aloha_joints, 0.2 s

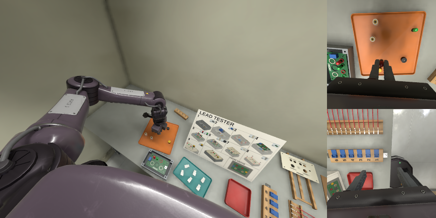R joints 66 131 -107 134 -52 -12 4, 134 -447 162, 0 0 -100, -99 12 0, 80. L joints 78 39 -105 97 -68 -13 50, 441 168 102, 1 0 -100, 99 -11 1, 11. Torso joints 829. Base. Head 20 50. Camera 125 25 756, 60 22 -77, 34 -94 0
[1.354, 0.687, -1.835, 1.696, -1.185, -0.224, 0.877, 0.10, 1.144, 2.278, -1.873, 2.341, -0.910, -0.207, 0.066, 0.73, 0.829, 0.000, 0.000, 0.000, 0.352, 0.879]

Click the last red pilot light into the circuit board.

[1.316, 0.697, -1.832, 1.850, -1.206, -0.306, 1.010, 0.06, 1.144, 2.278, -1.873, 2.340, -0.910, -0.208, 0.066, 0.73, 0.829, 0.000, 0.000, 0.000, 0.351, 0.879]
